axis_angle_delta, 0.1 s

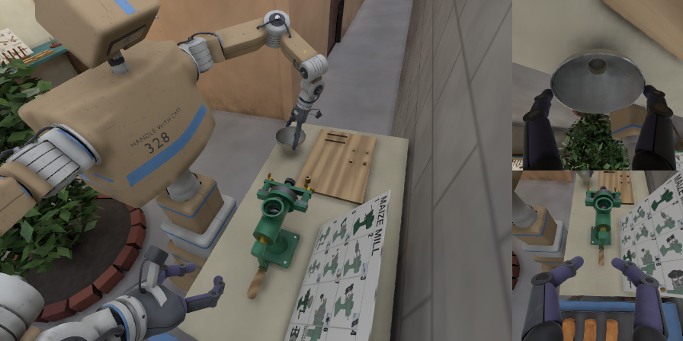R 401 -302 328, 0 67 -74, 100 0 -1, 43, tips 0 -30 146, 0 30 147. L 306 392 87, -33 -19 -93, 50 -86 0, 126, tips 0 77 144, 0 -77 145. Base. Camera 616 -377 754, -39 57 -72, 89 43 -14

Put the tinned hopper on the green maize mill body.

right position: 0.0 0.0 0.0; rotation: 0.82 0.57 -0.08 0.1; gripper: 4.3; thumb: 0.0 0.0 0.0; index: 0.0 0.0 0.0
left position: 0.0 0.0 0.0; thumb: 0.0 -0.3 0.2; index: 0.0 0.5 0.2
base: 0.0 0.0 0.0
